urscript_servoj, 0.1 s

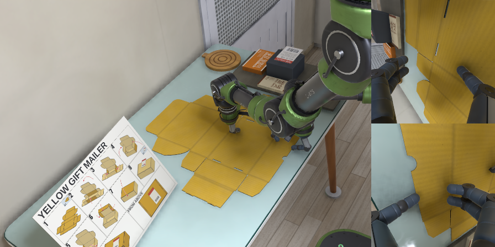R joints -22 -13 99 6 -99 23, 382 -110 13, 43 0 -90, 90 -2 43, 44, tips 0 -31 128, 12 30 131, -12 30 131. L joints -28 29 49 3 -76 -55, 570 -137 55, 9 -69 -72, -9 71 -70, 90, tips 0 54 146, 12 -53 147, -12 -53 147. Torso joints 681. Base. Camera -86 919 1114, 50 -57 -65, -82 -56 -14
servoj([-0.3888, -0.2239, 1.7193, 0.1018, -1.7241, 0.4093]) # right
rq_move(166) # right
set_thumb([0.000, -0.031, 0.128]) # right
set_index([0.012, 0.030, 0.131]) # right
set_middle([-0.012, 0.030, 0.131]) # right
servoj([-0.4893, 0.5035, 0.8600, 0.0581, -1.3210, -0.9674]) # left
rq_move(73) # left
set_thumb([0.000, 0.054, 0.146]) # left
set_index([0.012, -0.053, 0.147]) # left
set_middle([-0.012, -0.053, 0.147]) # left
set_torso([0.681])
set_base([0.000, 0.000, 0.0000])

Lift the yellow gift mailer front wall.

servoj([-0.4040, -0.2470, 1.7325, 0.0764, -1.6567, 0.4209]) # right
rq_move(163) # right
set_thumb([0.000, -0.033, 0.130]) # right
set_index([0.012, 0.031, 0.131]) # right
set_middle([-0.012, 0.031, 0.131]) # right
servoj([-0.4834, 0.5038, 0.8255, 0.0743, -1.2804, -0.9838]) # left
rq_move(28) # left
set_thumb([0.000, 0.076, 0.141]) # left
set_index([0.012, -0.054, 0.146]) # left
set_middle([-0.012, -0.054, 0.146]) # left
set_torso([0.680])
